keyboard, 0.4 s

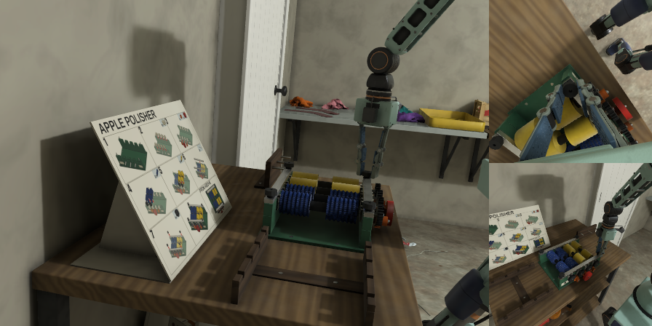R 348 285 1222, -1 100 0, 81 1 -59, 26. Base. Camera 400, 2 23 97, 100 -7 0

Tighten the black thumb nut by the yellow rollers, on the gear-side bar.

> e34 x9
